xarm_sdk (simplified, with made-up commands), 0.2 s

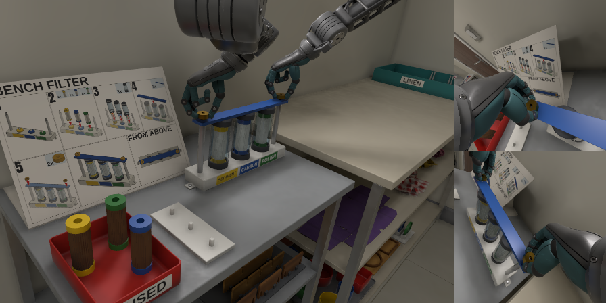R 258 -216 200, -1 -1 -100, 85 53 -1, 21, tips 15 29 124, 23 64 125, 6 66 125, -10 41 57. L 259 94 200, 0 0 -100, -70 -71 0, 21, tips 16 -29 124, 24 -65 125, 6 -65 124, -10 -41 58. Base. Camera -324 630 487, 61 -66 -44, -70 -71 9
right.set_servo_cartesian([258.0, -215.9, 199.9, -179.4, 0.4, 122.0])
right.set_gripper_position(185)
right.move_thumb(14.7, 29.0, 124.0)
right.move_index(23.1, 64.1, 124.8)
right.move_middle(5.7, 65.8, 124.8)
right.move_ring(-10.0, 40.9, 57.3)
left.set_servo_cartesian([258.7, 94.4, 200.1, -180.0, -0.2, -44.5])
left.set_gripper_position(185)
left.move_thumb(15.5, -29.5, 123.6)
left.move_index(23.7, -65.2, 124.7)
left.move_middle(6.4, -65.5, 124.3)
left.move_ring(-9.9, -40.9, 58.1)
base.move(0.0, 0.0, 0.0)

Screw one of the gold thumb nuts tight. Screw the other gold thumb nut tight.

right.set_servo_cartesian([260.9, -214.5, 199.8, -180.4, 0.3, 95.5])
right.set_gripper_position(52)
right.move_thumb(16.7, 44.0, 120.0)
right.move_index(23.1, 60.1, 123.8)
right.move_middle(5.7, 58.8, 122.8)
right.move_ring(-10.0, 41.0, 56.9)
left.set_servo_cartesian([259.8, 94.6, 201.1, -180.0, -0.2, -71.0])
left.set_gripper_position(51)
left.move_thumb(16.5, -48.5, 117.6)
left.move_index(22.6, -57.2, 122.7)
left.move_middle(5.4, -57.5, 121.3)
left.move_ring(-9.9, -41.5, 56.9)
